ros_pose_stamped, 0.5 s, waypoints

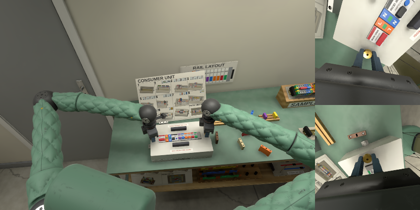R 630 -256 95, 0 0 -100, -100 -6 0, 25. L 565 36 93, 0 1 -100, -87 -50 0, 23. Camera 9 -181 992, 65 19 -73, 18 -98 -10
right_pose: {position: {x: 0.6303, y: -0.2561, z: 0.0946}, orientation: {x: 0.727, y: -0.687, z: -0.001, w: 0.001}}
right_gripper: {position: 0.0246}
left_pose: {position: {x: 0.5646, y: 0.0360, z: 0.0934}, orientation: {x: -0.865, y: 0.502, z: 0.001, w: 0.003}}
left_gripper: {position: 0.0230}

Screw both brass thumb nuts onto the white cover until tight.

right_pose: {position: {x: 0.6312, y: -0.2559, z: 0.0920}, orientation: {x: 0.262, y: -0.965, z: -0.002, w: -0.001}}
right_gripper: {position: 0.0000}
left_pose: {position: {x: 0.5640, y: 0.0343, z: 0.0910}, orientation: {x: -0.471, y: 0.882, z: 0.001, w: -0.001}}
left_gripper: {position: 0.0002}
